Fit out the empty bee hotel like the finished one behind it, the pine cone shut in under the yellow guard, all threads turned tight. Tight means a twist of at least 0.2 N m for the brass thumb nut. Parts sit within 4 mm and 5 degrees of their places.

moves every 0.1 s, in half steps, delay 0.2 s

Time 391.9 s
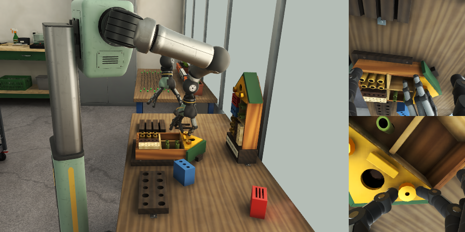C519 R518639593496600502418495557025t500478644i523578645m500521646r477586641e539540525 L495618633506595469599499516126t500576645i523398630m500426647r477398629e433518690

R498496498502402500500t500498500i500507497r500505497e499466526
R498498498502402500500i500515492m500501500r500509494e497474524
R498500498500400500500i500516490m500501500r500510493
R498502498500400500500t500499500i500513491r500506495
R500502500500402500500i500510492r500504496
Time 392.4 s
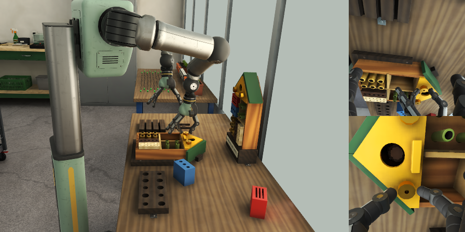C519 R518639593495600498405495470029t500476645i523588640m500523647r477592638e539532531 L495618633506595469599499516126t500576645i523398630m500426647r477398629e433518690

R500504498500408500500i500507495r500504496
R498502498500442500500i500505496
R498500496502478500500
Rr500505496
hold
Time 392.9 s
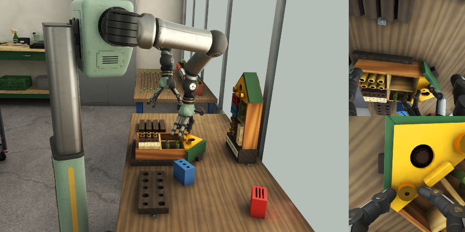C519 R518640593497600495448494415030t500475645i523602630m500523647r477593637e538527537 L495618633506595469599499516126t500576645i523398630m500426647r477398629e433518690

Rt500501500m500498500r500509493
Rt500504500m500495500
Rt500508500m500492500
Rt500511500m500489500
R498498498500504500500t500501500m500497499
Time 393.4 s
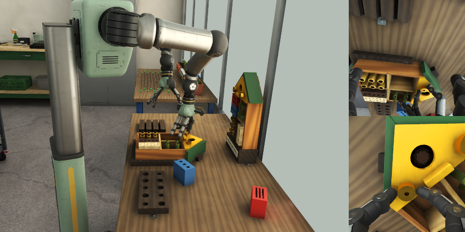C519 R518640593497600495449495414026t500477645i523602629m500520647r477600632e538526537 L495618633506595469599499516126t500576645i523398630m500426647r477398629e433518690

R498498498500524500500t500508496i500496503m500485493r500500499
R498500496500544500500t500516492i500494505m500472485r500497503
R500500498500554500500t500521490i500494505m500468482r500494505
R500498498500554500500i500494505m500469483r500494505
R500498498500546498500t500522491i500494505m500467483r500494505
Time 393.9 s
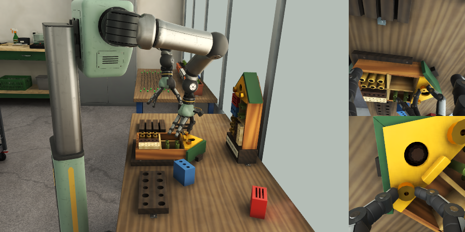C519 R518640593496600496431494427019t500480644i523598633m500517646r477598634e538528535 L495618633506595469599499516126t500576645i523398630m500426647r477398629e433518690

R500498498500534498500t500521491i500493505r500495504
R500496498500528500500i500493504r500496503
R500498498500528500500i500494504
R500498498500528500500i500494504
R500496498500528500500i500493504
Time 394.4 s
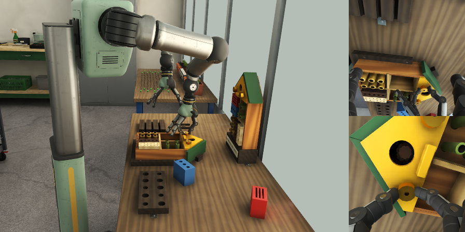C519 R518640593496600497410495457018t500481644i523588640m500517646r477590639e539532533 L495618633506595469599499516126t500576645i523398630m500426647r477398629e433518690

R500498498500528500500i500497502
R500498498500528500500
R500498496502528500500i500499500r500499500
R498498496502528500500i500500499
R498498498500528500500
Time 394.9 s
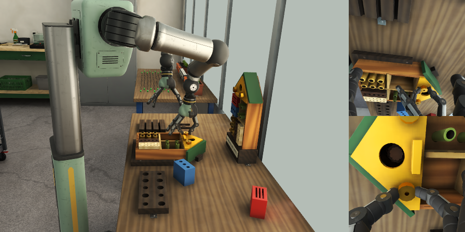C519 R518640593495600498402494482018t500481644i523584643m500517646r477589640e539534531 L495618633506595469599499516126t500576645i523398630m500426647r477398629e433518690

R500498498500528500500i500498501r500496502
R500498496500528498500i500495502r500494503
R498498496500528498500
R500498496500528500500r500495503e500502498
R500498496500526500500r500495502
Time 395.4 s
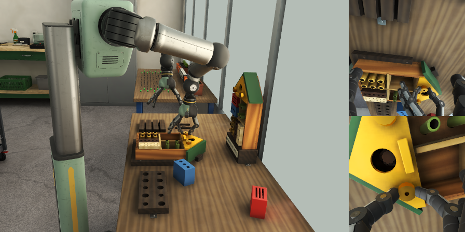C519 R518640593495600500400495507018t500481644i523580644m500517646r477584642e539537528 L495618633506595469599499516126t500576645i523398630m500426647r477398629e433518690

R500498496500520500500
R500498498500516500500
R500498498500512500500
R500498498500510500500
R500498498500510500500
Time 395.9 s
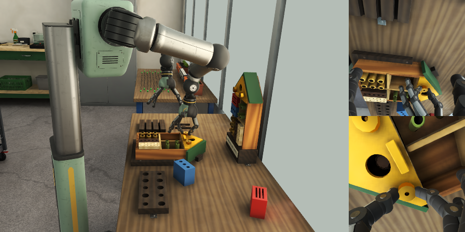C519 R518640593495600501404495526019t500481644i523578645m500517646r477578645e539538527 L495618633506595469599499516126t500576645i523398630m500426647r477398629e433518690

R500498496500510500500
R498498496500512500500
R498498498500512498500
R500498498500510498500
R500498498502510500500
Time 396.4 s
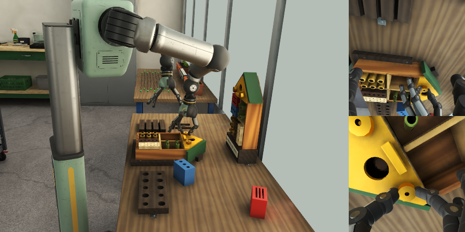C519 R518640593495600501406495534019t500481644i523578645m500517646r477578645e539539527 L495618633506595469599499516126t500576645i523398630m500426647r477398629e433518690

R500498498502512500500
R500498498500512500500
R498498498500512500500
R498498498500512500500
R498498496500512500500
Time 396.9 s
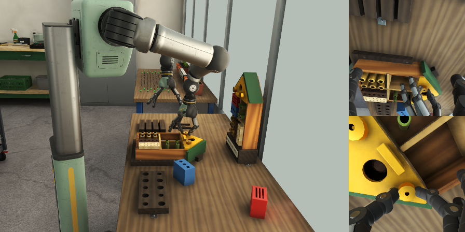C519 R518640593495600502409495542019t500481644i523578645m500518646r477578645e539539526 L495618633506595469599499516126t500576645i523398630m500426647r477398629e433518690

R498498496500510500500
R498498496500510500500
R498498498500498500500
hold
hold
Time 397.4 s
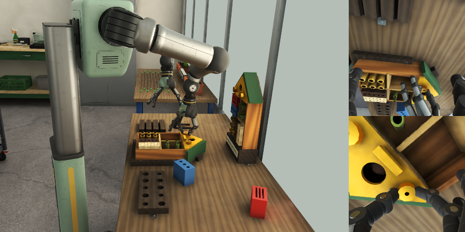C519 R518640593495600502412495548019t500481644i523578645m500518646r477578645e539540525 L495618633506595469599499516126t500576645i523398630m500426647r477398629e433518690

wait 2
Rt500513495m500478491
Rt500502499m500496499
Rt500499500m500501500
hold
Rt500500499
R498498496t500499500m500500499
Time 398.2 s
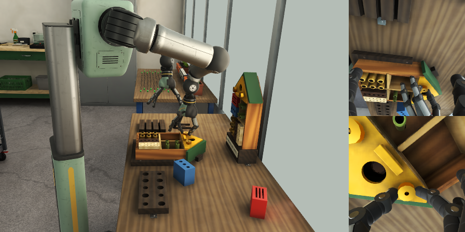C519 R518640593495600502411495546023t500479644i523578645m500519647r477578645e539540526 L495618633506595469599499516126t500576645i523398630m500426647r477398629e433518690

R498490496t500497500m500503500
R498482496t500497500
R500480498t500497500
R500482498t500499500i500510495m500502500r500510495
Ri500514492r500514492
Rt500500501i500514492r500514492
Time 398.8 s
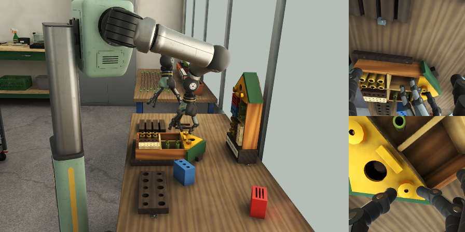C519 R518637593495600502411495546029t500476644i523578645m500522647r477578645e539539525 L495618633506595469599499516126t500576645i523398630m500426647r477398629e433518690

Rt500499501i500513492m500501500r500513492
Ri500510493r500510493
R498494496t500498500i500508493m500502500r500508494
R498476496500506500500t500495500i500505495m500505500r500504496e506476501
R503458488500512500500t500492500m500508500e513458495
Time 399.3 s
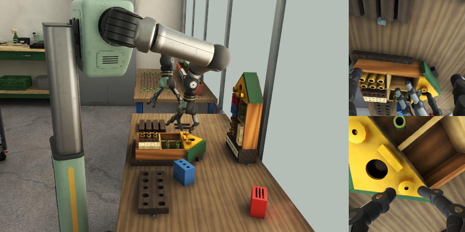C519 R518636593495600502411495546031t500475645i523597634m500524647r477598633e540538525 L495618633506595469599499516126t500576645i523398630m500426647r477398629e433518690

R521464458500520498500t500489500m500510500r500503497e520464462
R537480426500526498500t500488500i500501500m500511500r500502498e522484426
R547490409500528500500t500488500m500512500e521490406
R549496403500528500500t500487500m500512500
R549500403500526500500t500487500m500512500
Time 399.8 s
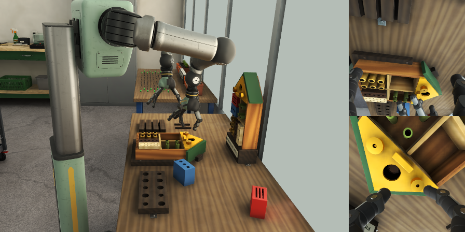C519 R522629585497600502419496558052t500465645i523603629m500534647r477599633e543531517 L495618633506595469599499516126t500576645i523398630m500426647r477398629e433518690

R547500405498526500500t500487500m500512500r500502498
R547498405498526500500t500487500m500512500
R547498407498526500500
R547498405498528498500r500503498e486488410
R547500405500528498500e481486415
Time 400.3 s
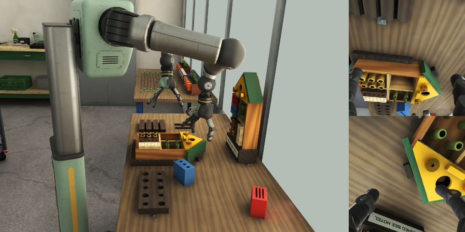C519 R535629560497600503436496576087t500447645i523602629m500552647r477597634e545529489 L495618633506595469599499516126t500576645i523398630m500426647r477398629e433518690

R547500407500526500500r500504497e479484421
R547498405498526500500r500505496
R549498407498526500500
R549498407498526498500
R547498407500528498500
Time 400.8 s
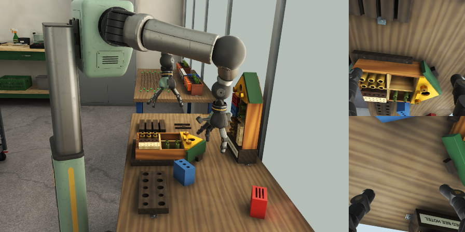C519 R548629534499600502457497590097t500442645i523602630m500556647r477600631e538526466 L495618633506595469599499516126t500576645i523398630m500426647r477398629e433518690

R547498407500528500500
R547498405498526500500
R547498407498526500500
R547498409498526500500
R547498409498526500500
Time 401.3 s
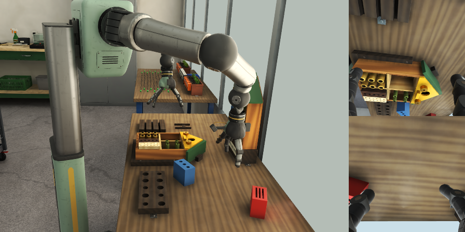C519 R561629508499600502481498598097t500442645i523602630m500556647r477603629e529524449 L495617633506595469599499516126t500576645i523398630m500426647r477398629e433518690

R547498407498526498500
R547500409498528498500
R544506412498528498500
R537516424498526500500
R521530454500522500500
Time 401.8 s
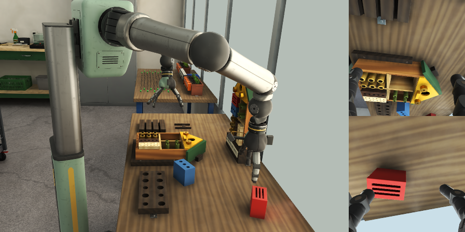C519 R574629483500600501506499600097t500442645i523602630m500556647r477603629e523523441 L496618633506595469599499516126t500576645i523398630m500426647r477398629e433518690

R508536487500514500500
R498524500
R496506502498502498500
hold
hold
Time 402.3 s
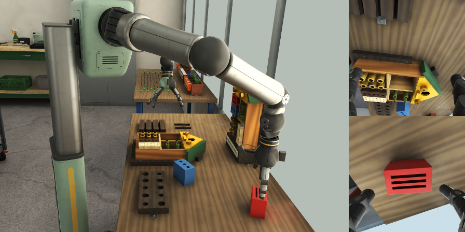C519 R580637472499600500523500597097t500442645i523602630m500556647r477603629e523525442 L496618633506595469599499516126t500576645i523398630m500426647r477398629e433518690

hold
hold
R500496502
R498496504
hold
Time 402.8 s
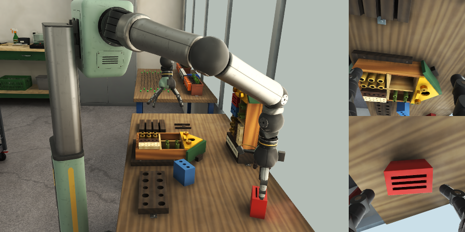C519 R580637472500600500523500597097t500442645i523602630m500556647r477603629e523525442 L496618633506595469599499516126t500576645i523398630m500426647r477398629e433518690

hold
hold
R498516502
R498536504e516512520
R498542504
R500534504
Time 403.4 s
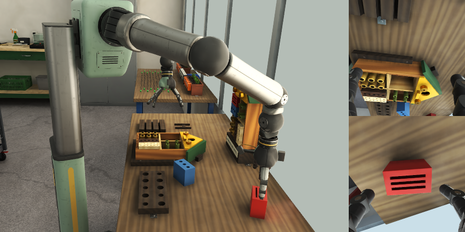C519 R580638473500600500523500597097t500442645i523602630m500556647r477603629e523526442 L495617633506595469599499516126t500576645i523398630m500426647r477398629e433518690

R498518502500500500500
R496504500
hold
hold
Rt500502500m500499500
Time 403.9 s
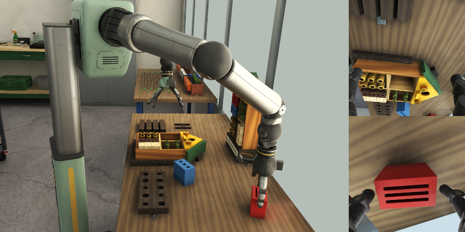C519 R580645474500600500523500597097t500442645i523602630m500556647r477603629e526528446 L496618633506595469599499516126t500576645i523398630m500426647r477398629e433518690

Rt500505500m500496500
Rt500509500m500493500
R498498502t500511500m500490500
Rm500489500
Rt500506500m500496500
Rt500499500m500493500r500499501
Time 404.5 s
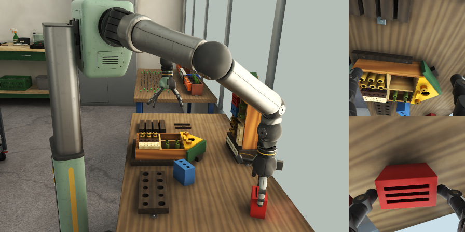C519 R580645474500600500523500597084t500449645i523602630m500550647r477603629e525528446 L496618633506595469599499516126t500576645i523398630m500426647r477398629e433518690

Rt500509500i500497502m500478498r500496503
Rt500519499i500494505m500464494r500494505
R498494500t500523498i500494505m500464493r500494505
R496474500t500528496i500494505m500461491r500494505
R496448500500498500500t500529496i500494505r500494505
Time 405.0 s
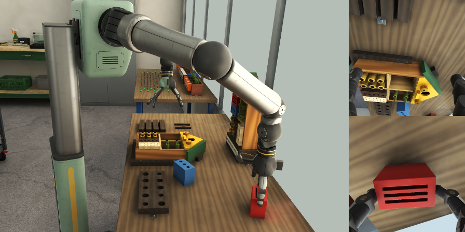C519 R580645474500600500523500597078t500449645i523599632m500545647r477599632e526528446 L496618633506595469599499516126t500576645i523398630m500426647r477398629e433518690

R496420504500496500500i500493505r500493505
R493402511500494500500t500527497i500494504r500494504
R474410537498494500500
R456434566498492502500i500496502r500496502
R444464584498492502500i500496502r500496502e511492511
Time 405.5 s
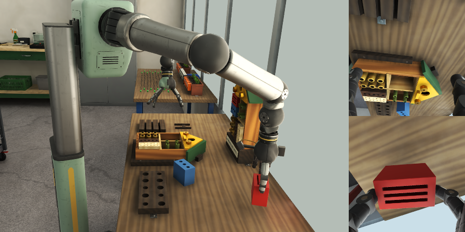C519 R579630474500600500520500598077t500450645i523590639m500545647r477590639e522523441 L496617633506595469599499516126t500576645i523398630m500426647r477398629e433518690

R441484592498494500500i500496502r500495503e522496523
R439494594500494500500i500495502r500495503
R437494594500492502500
R435492593500492502500i500495502r500498501
R437492594500494500500
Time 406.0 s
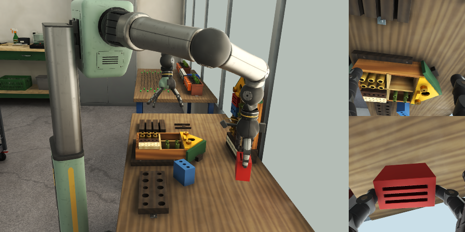C519 R566621496500600498514502599077t500450645i523584642m500545647r477584643e524520442 L496618633505595469599499516126t500576645i523398630m500426647r477398629e433518690

R435492595500494500500e541498561
R437494594500494502500e546488574
R439492594500494500500e547482584
R435494593500494500500e546480596
R437492594498494500500e543478603
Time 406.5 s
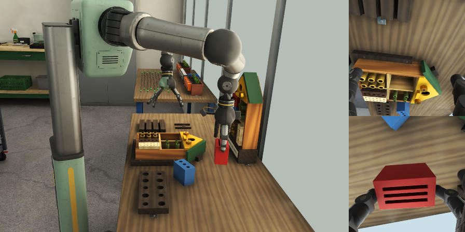C519 R550619521500600497508503600077t500450645i523579644m500545647r477581644e534520456 L496617633506595469599499516126t500576645i523398630m500426647r477398629e433517690

R437492594500492502500e536476609
R437492592500492502500e530478612
R437492592500494500500e521490615
R435494593500494500500e511490620 Le506502499
R437494594500494500500e502482623
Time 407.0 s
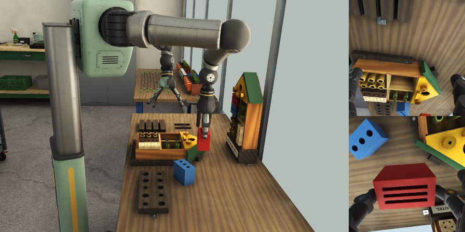C519 R534618547500600496501504600077t500450645i523579644m500545647r477581644e545514483 L496617633506595469599499516126t500576645i523398630m500426647r477398629e433518690

R439492592500494500500e493490618
R438492590500494500500e483502613
R437492592500492500500e478504610
R438496590500492502500e467486613
R445512578500494500500e465492601
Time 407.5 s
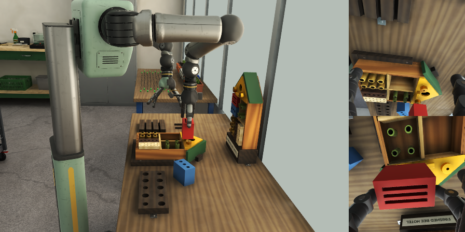C519 R518617572501600495496505600077t500450645i523579644m500545647r477581644e545512515 L495618633506595469599499516126t500576645i523398630m500426647r477398629e433518690

R457528562500494500500e465512581
R474540533500496500500e479528548
R493542509e492532521
R500526496502498500500e498522504 Le500504500
hold
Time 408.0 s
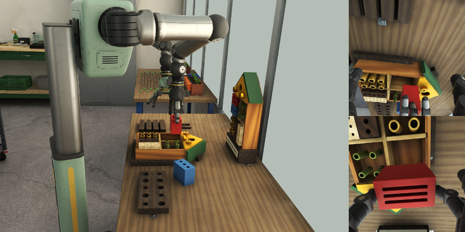C519 R505622592501600494490506599077t500450645i523579644m500545647r477581644e537514540 L495618633506595469599499516126t500576645i523398630m500426647r477398629e433518690

hold
hold
hold
R500498498
R500500496
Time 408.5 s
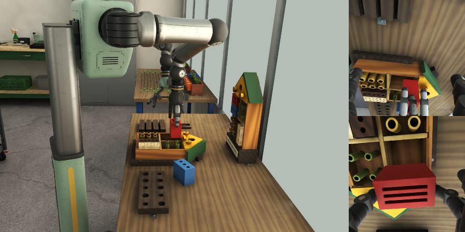C519 R505625591501600495489505599077t500450645i523579644m500545647r477581644e537516540 L495618633506595469599499516126t500576645i523398630m500426647r477398629e433518690

R500506496
R500508498500500498500
R500508500
R498506502
R498504502
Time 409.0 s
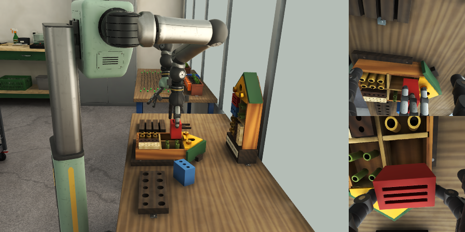C519 R506627592501600495489505599077t500450645i523579644m500545647r477581644e537517540 L495618633506595469599499516126t500576645i523398630m500426647r477398629e433518690

R498504500502500500500
R499504494508500501500
R501506490512500501500
R501508492
R501510494
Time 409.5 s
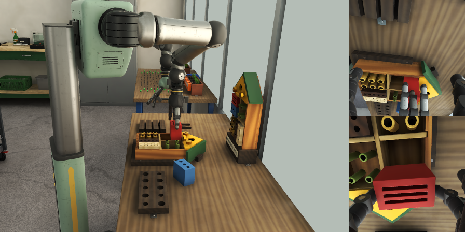C519 R505628592502600497489503599077t500450645i523579644m500545647r477581644e537518539 L495618633506595469599499516126t500576645i523398630m500426647r477398629e433518690

R500510496
R500508498
R498508498
R498510496
R500510496
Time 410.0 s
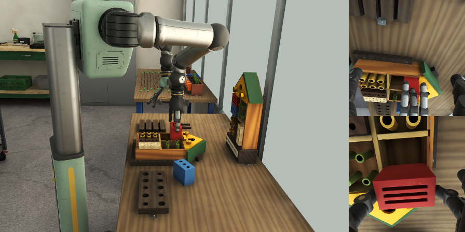C519 R506631591501600500489500599077t500450645i523579644m500545647r477581644e539521537 L495618633506595469599499516126t500576645i523398630m500426647r477398629e433518690

R500510498
R498510498
R498508498
R498508496
R498510496
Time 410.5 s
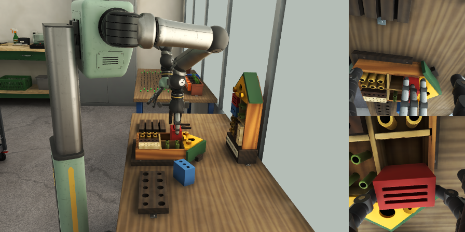C519 R506635591501600500489500599077t500450645i523579644m500545647r477581644e538523537 L495618633506595469599499516126t500576645i523398630m500426647r477398629e433518690

R500510496
R500510498
R498510498
R498510498
R500510498
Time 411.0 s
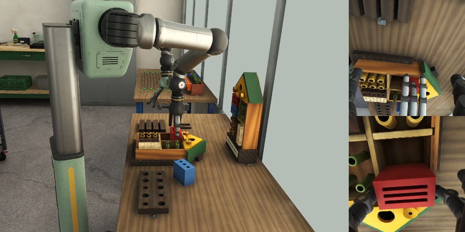C519 R506638591501600500489500599077t500450645i523579644m500545647r477581644e538525537 L495618633506595469599499516126t500576645i523398630m500426647r477398629e433518690

R498508498
R498508498
R498510496
R498510496
R500506498
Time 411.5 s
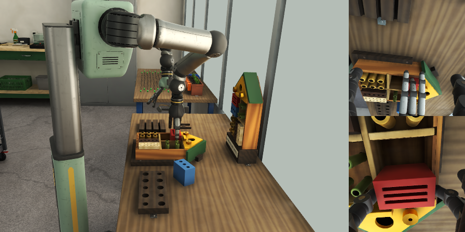C519 R506641591501600500489500599077t500450645i523579644m500545647r477581644e537527538 L495618633506595469599499516126t500576645i523398630m500426647r477398629e433518690

R500502498
hold
hold
Rt500514499m500480498
Rt500499500m500500501
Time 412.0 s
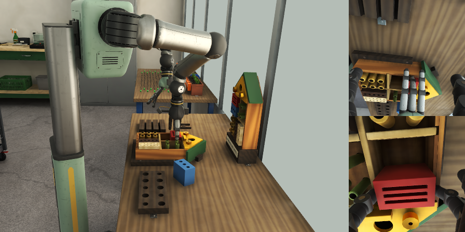C519 R506642591501600501489500599077t500450645i523579644m500545647r477581644e537528538 L495618633506595469599499516126t500576645i523398630m500426647r477398629e433518690

Rm500501500
hold
Rt500501500m500501500
Rt500500501m500501500
Rm500502501
R498498498
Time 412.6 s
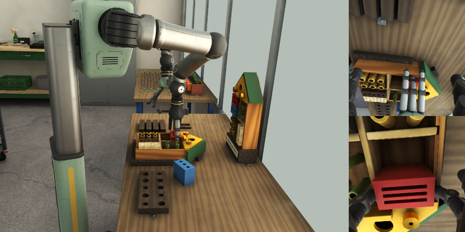C519 R506642591501600501489499599081t500447645i523579644m500546646r477581644e537528538 L495618633506595469599499516126t500576645i523398630m500426647r477398629e433518690

R498482498m500503500e502482500
R499462494m500502500e504472498
R502448478500492500500t500493499i500524485m500506499r500521485e514458481
R505450454500484500500t500494499
R510470427500482500500m500504500
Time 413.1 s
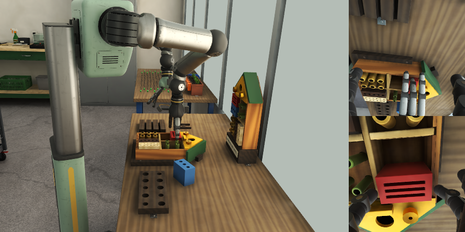C519 R506638591501600500489500599084t500447646i523579644m500548647r477581644e538525537 L496617633506595469599499516126t500576645i523398630m500426647r477398629e433518690

R513494403500482500500
R514506393500482500500e525492418
R514506393500482500500t500504500e522490414
R512506395500482502500t500504500m500495500
R512506395500484502500t500508500i500497503m500488500r500496503e513510387
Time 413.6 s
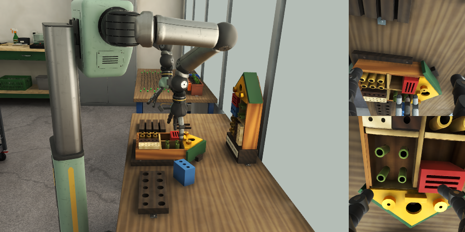C519 R509633571501600501473500596095t500440645i523602629m500553647r477602629e544518521 L495618633506595469599499516126t500576645i523398630m500426647r477398629e433518690

R514506395500484500500t500501500i500500499m500501500r500501500e505526370
R514506393498482500500t500501500i500500499e493530368
R514506395498482500500i500502498e481526369
R514508397500482500500e469518366
R511506407500484500500e458520373
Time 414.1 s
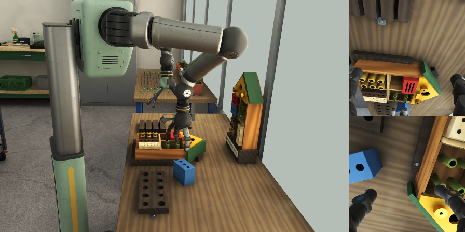C519 R512634543500600501458499591088t500445645i523601630m500550647r477602629e546522489 L495618633506595469599499516126t500576645i523398630m500426647r477398629e433518690

R509504417500486500500
R506504442500490500500
R503502470500494500500
hold
hold
